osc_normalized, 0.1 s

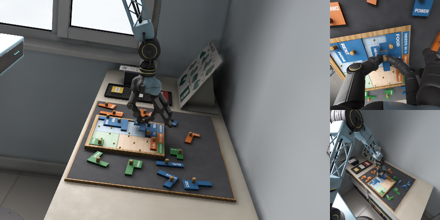R 658 173 76, 6 -1 -100, 98 -21 6, 9, tips 0 -17 176, 30 105 171, 0 15 178, -30 113 167. Base. Camera 622 -1199 706, 8 92 -39, 99 -2 15

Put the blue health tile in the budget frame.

[-0.003, 0.001, -0.010, 0.000, 0.000, 0.007, 1.00, 0.000, 0.000, 0.000, 0.000, 0.000, 0.000, 0.000, 0.000, 0.000, 0.000, 0.000, 0.000, 0.000, 0.000, 0.000]
